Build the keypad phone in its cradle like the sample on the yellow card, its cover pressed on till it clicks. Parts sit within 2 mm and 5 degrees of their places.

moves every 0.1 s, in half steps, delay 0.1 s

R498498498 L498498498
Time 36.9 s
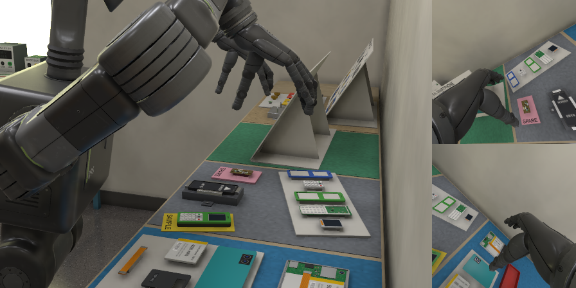C518 R525552469500600500600500494096t515488623i521606624m504606625r487607622l472604602e485523395 L518567566500600500400500506096t515512623i521394624m504394625r487393622l472396602e459558626

B499495500
B495482500
B491467500
B489457500
B489458500
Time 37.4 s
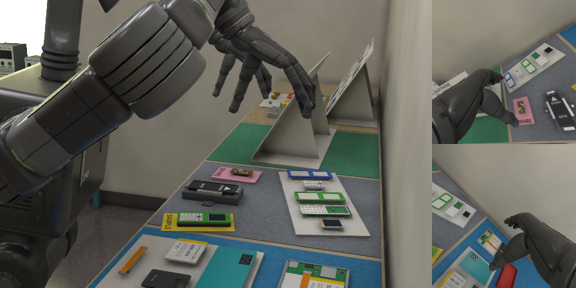C518 R523552461499600499600501494096t515488623i521606624m504606625r487607622l472604602e482523388 L515567558499600499400499505096t515512623i521394624m504394625r487393622l472396602e457558619

B492467500
B496484500
hold
hold
hold
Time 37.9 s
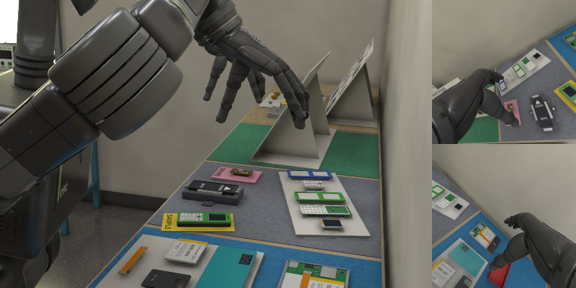C518 R519552449500600500600500494096t515488623i521606624m504606625r487607622l472604602e478522375 L511567546500600500400500506096t515512623i521394624m504394625r487393622l472396602e452559606

hold
hold
hold
hold
hold
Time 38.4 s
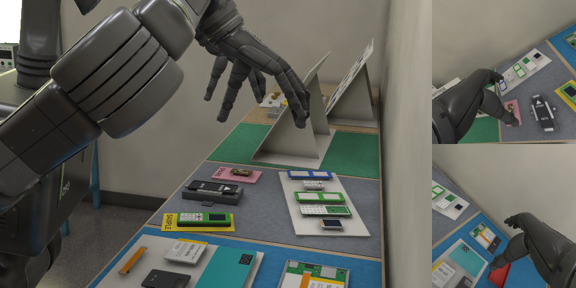C518 R519552449500600500600500494096t515488623i521606624m504606625r487607622l472604602e478523375 L512567546500600500400500506096t515512623i521394624m504394625r487393622l472396602e453558606

hold
hold
hold
Li499500500m500505500r500501500
Li497500500m500529496r500518501l500505503
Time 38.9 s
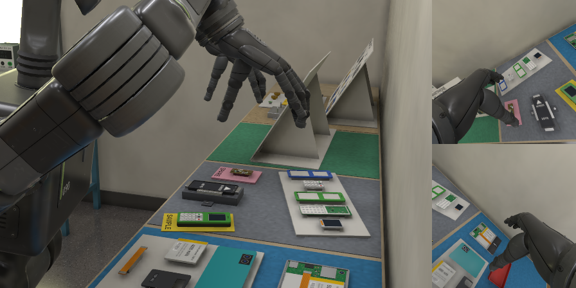C518 R519552449500600500600500494096t515488623i521606624m504606625r487607622l472604602e478523375 L512567547500600500400500506096t515512623i521394624m504394625r487393622l472396602e453558606

Li496500500m501554477r500547490l503533506
Li495500500m502553460r502563461l507560489
Lm502533455r503546449l507558460
Lm501511470r502520460l503532455
hold
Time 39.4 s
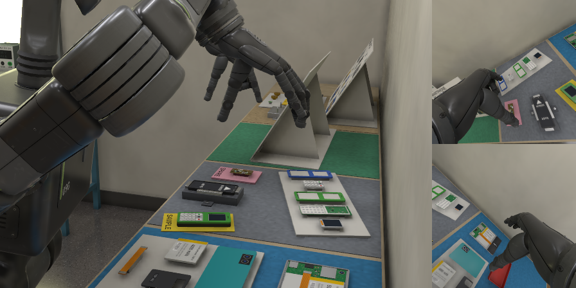C518 R519552449500600500600500494096t515488623i521606624m504606625r487607622l472604602e478523375 L512567547500600500400500506072t515512623i515395624m506455582r490459580l478461581e453558606

Ll500500490
Lr500500494l501500495
Lr500499496l500499497
Ll500499497
Lr500500499
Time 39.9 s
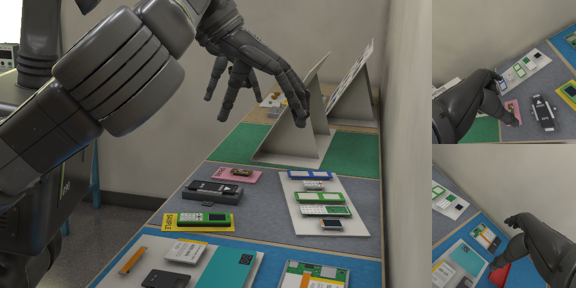C518 R519552449500600500600500494096t515488623i521606624m504606625r487607622l472604602e478523375 L512567547500600500400500506072t515512623i515395624m506456575r490459567l478461560e453558606

hold
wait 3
L508508491500516500500t500496501i500510502
L522520482500532500500t500490501i500516501
L535534474500540500500t500489501i500516497
L545542468502542500500t500488500i500512491
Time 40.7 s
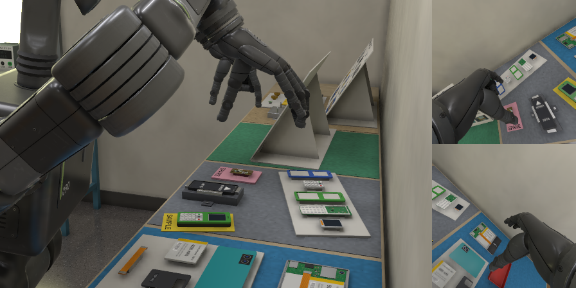C518 R519552449500600500600500494096t515488623i521606624m504606625r487607622l472604602e478523375 L514569545499600500402499519059t515506624i515407625m506456575r490460566l478461559e452559606

L549548464502542500500t500490496i501511484
L549548464500540498500t500488488i500504492
L547548466500540498500t500488484i500503493
L547550466500542500500t501489493i500503499m500500499r500500499
L549548464500542500500t500485501i502516492m500500497r500500497l501500498
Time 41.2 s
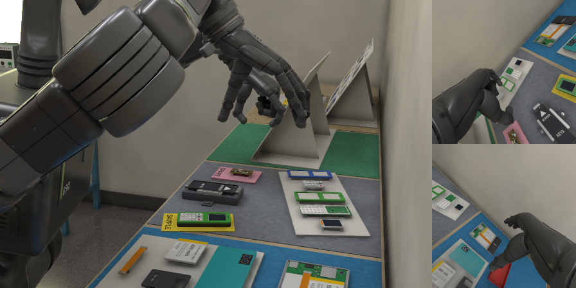C518 R519552449500600500600500494096t515488623i521606624m504606625r487607622l472604602e478523375 L527582537499600501414499551034t516487612i516420611m506456575r490460566l478461559e459562605

L549548464500540500500t500500498i500501497m501500500r500500499l501500500
L547548464500540498500t499497497i500502500m500501500
L547548466500542498500t500507494i499492501m500500501r500500502e548510474
L547548466500542500500t500504496r500500501l500500501
L549546466500542500500
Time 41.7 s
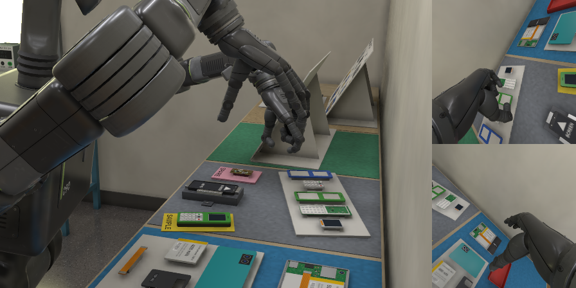C518 R519552449500600500600500494096t515488623i521606624m504606625r487607622l472604602e478523375 L539594529499600502437498578027t516482609i516424608m506457574r490460566l479461559e470566599

L549550464500540500500
L549550464500540498500
L547548464500542498500
L547546466500542498500
L545544468500542500500
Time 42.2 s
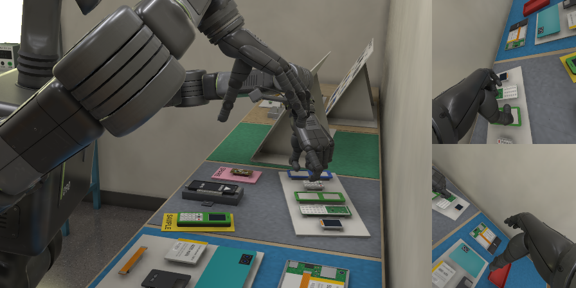C518 R519552449500600500600500494096t515488623i521606624m504606625r487607622l472604602e478522375 L551607521499600502468498595031t516485607i516422608m506456574r490460566l479461560e484571589

L540544473500540500500
L531536477500538498500
L524528482500534498500
L515516486500522498500
L510510492
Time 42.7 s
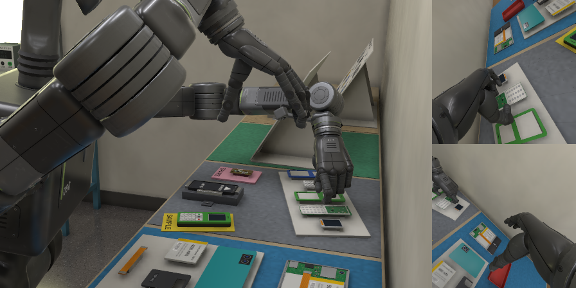C518 R519552449500600500600500494096t515488623i521606624m504606625r487607622l472604602e478522375 L560616515500600502499498600031t516485607i516422608m506456574r490460566l479461560e496576576

L503504496
hold
hold
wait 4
L496494499
hold
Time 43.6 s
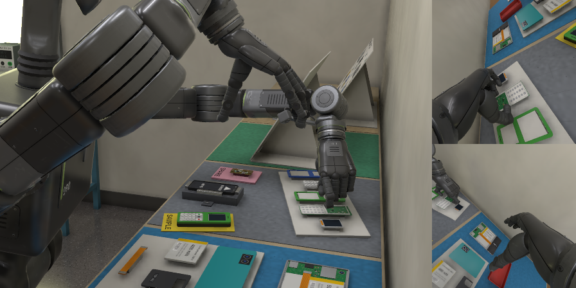C518 R519552449500600500600500494096t515488623i521606624m504606625r487607622l472604602e478522375 L561618514500600502501498600031t516485607i516422608m506456574r490460566l479461560e497577573

hold
hold
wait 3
L500514500
L502530500
L502534500502500500500e501508496
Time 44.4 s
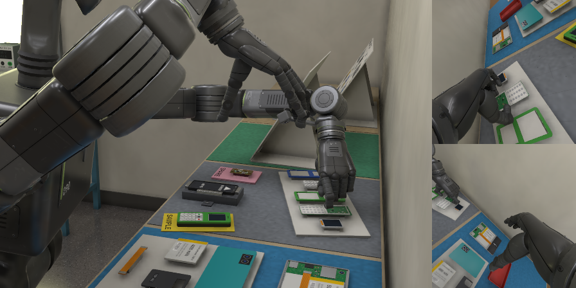C518 R519552449500600500600500494096t515488623i521606624m504606625r487607622l472604602e478522375 L561619515500600502501498600031t516485607i516422608m506456574r490460566l479461560e497577574

L500520500
L498506500
hold
hold
hold
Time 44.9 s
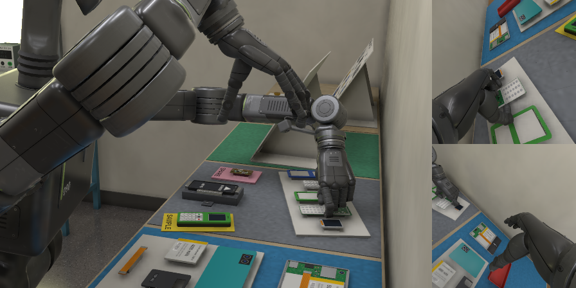C518 R519552449500600500600500494096t515488623i521606624m504606625r487607622l472604602e478522375 L561623515500600503501497600031t516485607i516422608m506456574r490460566l479461560e497578573

Lt500497499i500503500
Lt501495499i501505500
hold
Lt501495500i501505500
Lt500498500
Lt500499500r500500499l500500499
Lt500498499i500502499m500500497r500500497l500500498
Lt500497499i500503499l501500497
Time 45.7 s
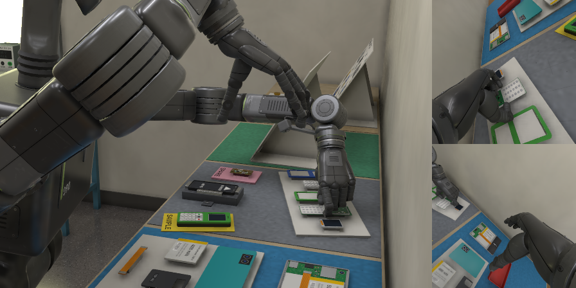C518 R519552449500600500600500494096t515488623i521606624m504606625r487607622l472604602e478522375 L561623515500600503501497600025t517481607i517427608m506456574r490460566l479461559e497578573

Lm500500497r500500497
Lm500500497r500500497l501499498
hold
Lm500500497r500499498l500499498
L498494500
L498488500
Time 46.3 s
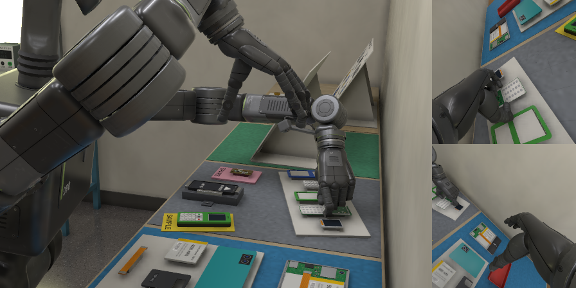C518 R519552449500600500600500494096t515488623i521606624m504606625r487607622l472604602e478522375 L561623515500600503501497600025t517481607i516427608m506456568r490460561l479460555e497578573

L498478498
L498470498
L494464501500502498500
L485458505500506500500
L465462514500508500500
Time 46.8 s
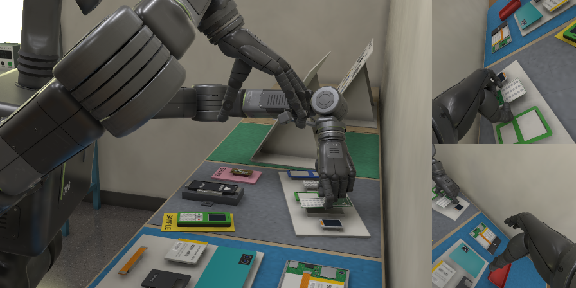C518 R519552449500600500600500494096t515488623i521606624m504606625r487607622l472604602e478522375 L561617515501600503502497600025t517481607i516426608m506456567r490459561l479460555e497576574

L440472525500510500500
L418488536500512500500
L409496542500514500500e441498566
L405500541500514502500
L405502541500514502500
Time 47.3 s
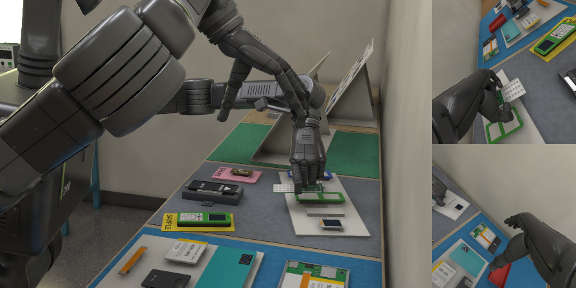C518 R519552449500600500600500494096t515488623i521606624m504606625r487607622l472604602e478522375 L545613522501600503511497599025t517481607i516426608m506456567r490459561l479460555e488575585

L407504540500514502500
L416502537500512500500
L427500531500512502500
L440500525500514502500
L456500518502512502500
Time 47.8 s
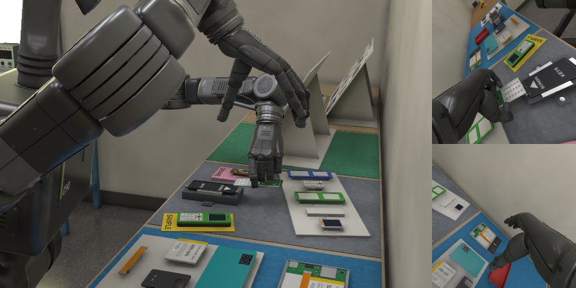C518 R519552449500600500600500494096t515488623i521606624m504606625r487607622l472604602e478522375 L524614532501600502522497598025t517481607i516426608m506456567r490459561l479460555e473575597

L471500511502508500500
L483498505500504500500
hold
hold
hold
